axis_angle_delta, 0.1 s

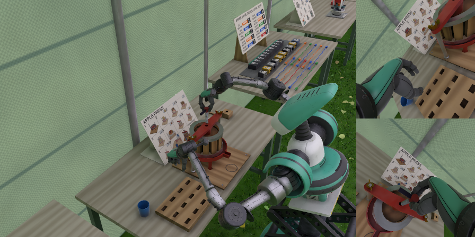R 614 5 346, 0 -1 -100, 100 0 0, 18, tips 15 30 124, 23 62 125, 6 62 125, -10 43 55, -22 42 51. L 560 334 217, 0 0 -100, -91 42 0, 42, tips 15 -18 124, 24 -75 125, 6 -75 125, -10 -40 66, -21 -39 60. Base. Camera -153 1270 1309, 50 -65 -57, -81 -58 -4

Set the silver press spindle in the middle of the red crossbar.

right position: 0.0 0.0 -0.6; rotation: 0.53 -0.85 0.00 1.1; gripper: 0.3; thumb: 0.2 1.9 -0.7; index: -0.2 -1.1 -0.3; middle: 0.0 -0.9 -0.4; ring: 0.0 0.0 0.0; little: 0.1 0.0 0.1
left position: 0.0 0.0 0.0; gripper: 4.1; thumb: 0.0 -0.1 0.0; index: 0.0 0.0 0.0; ring: 0.0 0.0 0.0; little: 0.0 0.0 0.0
base: 0.0 0.0 0.0
